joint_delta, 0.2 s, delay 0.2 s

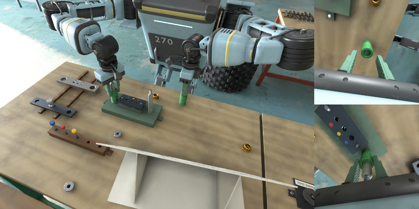R joints 119 43 -97 119 89 -84 8, 429 -168 89, 0 0 -100, 93 -38 0, 33. L joints 130 35 -106 141 90 -77 14, 300 124 98, 0 0 -100, -100 0 0, 50. Torso joints 409. Base. Camera 931 205 617, -67 -22 -71, -35 94 4

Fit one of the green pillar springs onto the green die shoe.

R500500500500500500500515 L472492478496455508511500 B500500500
